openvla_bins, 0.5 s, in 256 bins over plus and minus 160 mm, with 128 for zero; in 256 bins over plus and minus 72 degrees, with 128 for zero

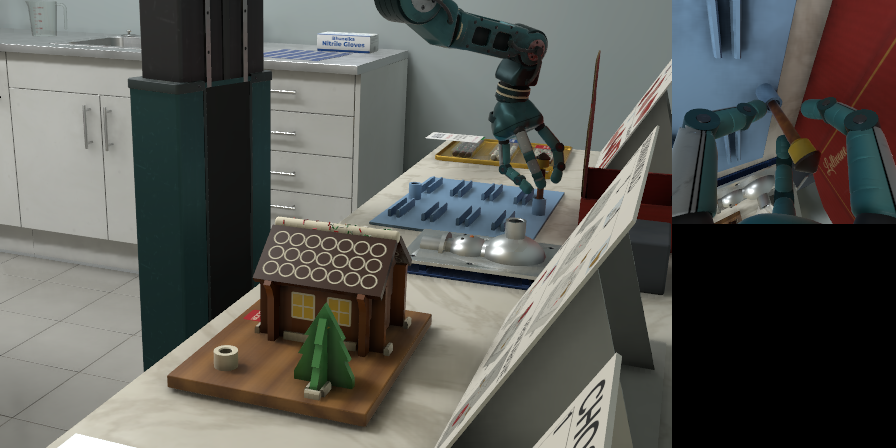R 367 -78 1545, 36 93 -7, 64 -30 -70, 41, tips 0 -29 152, 25 15 153, -25 15 153. Base. Camera 1234, 2 -96 -29

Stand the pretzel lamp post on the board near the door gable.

128 128 128 128 128 128 42 128 135 129 121 124 128 135 124 128 128 128 128
